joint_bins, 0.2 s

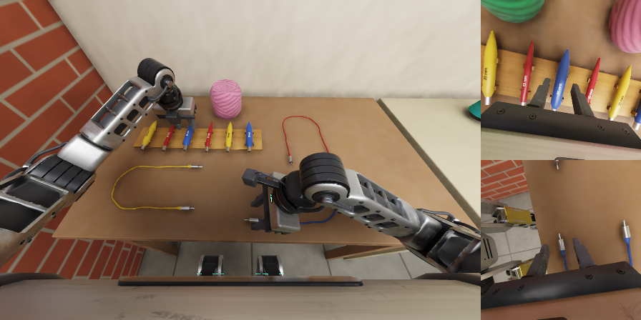R joints 25 34 -55 141 -130 96 -9, 236 -40 48, 1 40 -92, 100 -3 0, 46. L joints 49 28 -41 88 -138 98 33, 545 193 60, 26 -1 -97, -3 -100 0, 41. Torso joints 387. Base. Head 0 54. Camera 113 0 450, 59 0 -81, 0 -100 0

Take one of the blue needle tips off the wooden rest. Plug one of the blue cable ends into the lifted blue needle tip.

124 131 126 125 125 122 124 51 125 128 127 127 126 124 128 86 128 128 128 128 128 128
